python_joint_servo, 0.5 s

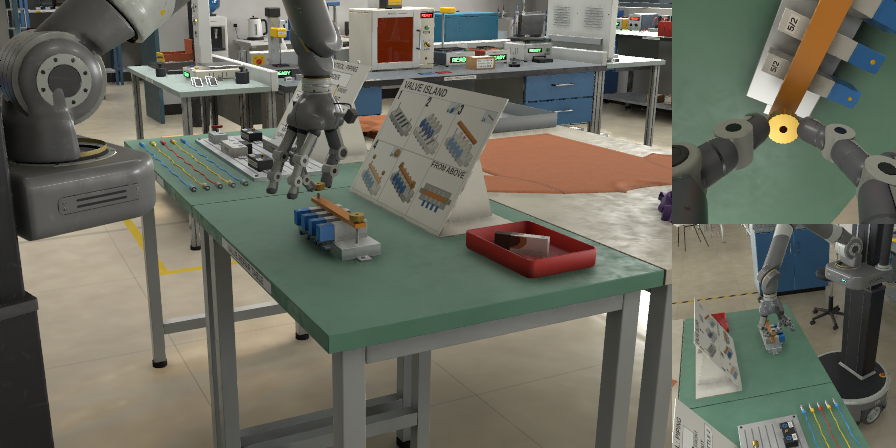R joints 10 51 35 87 -50 62 -162, 661 147 908, 0 1 -100, -100 -2 0, 21, tips 0 -24 176, 30 95 176, 0 20 178, -30 95 176. Torso joints 788. Camera -409 -1048 1289, 65 70 -29, 73 -69 -1
arm.servo_j([0.172, 0.882, 0.611, 1.522, -0.871, 1.085, -2.833])
arm.gripper.move(0.021)
arm.move_thumb(0.000, -0.024, 0.176)
arm.move_index(0.030, 0.095, 0.176)
arm.move_middle(0.000, 0.020, 0.178)
arm.move_ring(-0.030, 0.095, 0.176)
torso.move(0.788)

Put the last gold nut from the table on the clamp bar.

arm.servo_j([0.173, 0.889, 0.608, 1.520, -0.872, 1.080, -2.834])
arm.gripper.move(0.006)
arm.move_thumb(0.000, -0.015, 0.173)
arm.move_middle(0.000, 0.008, 0.173)
arm.move_ring(-0.030, 0.096, 0.176)
